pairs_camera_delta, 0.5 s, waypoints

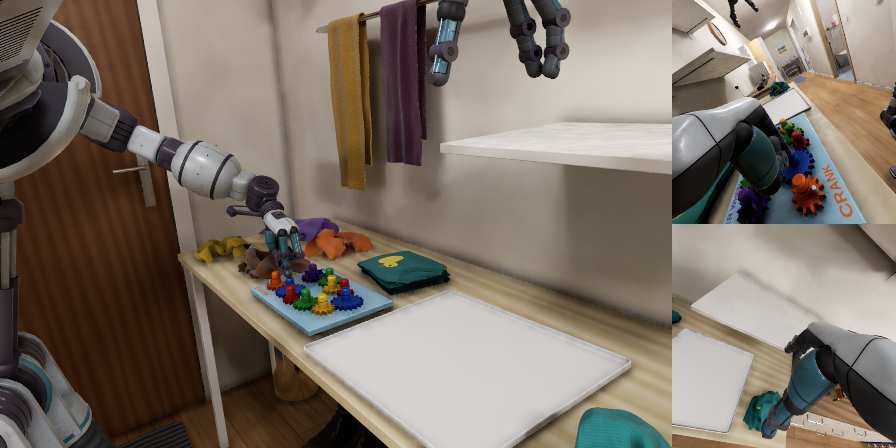R 180 -181 579, 8 96 27, 92 -17 35, 119, tips 21 -14 152, 30 130 154, 6 130 155. L -121 118 1273, 19 98 -8, -52 17 84, 0, tips 30 -54 100, 26 -61 154, 9 -54 93. Camera 518, -8 -96 -26

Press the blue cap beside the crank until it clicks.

R: position x=+2 y=-1 z=+2 rotation rx=-0.1 ry=+0.0 rz=+0.0 thumb thumb_x=+0 thumb_y=+0 thumb_z=+0 index index_x=+0 index_y=+0 index_z=+0 | L: position x=-30 y=-18 z=+27 rotation rx=+1.2 ry=-0.2 rz=+0.3 thumb thumb_x=+0 thumb_y=+0 thumb_z=+0 index index_x=+0 index_y=+3 index_z=-1 middle middle_x=+0 middle_y=+0 middle_z=+0
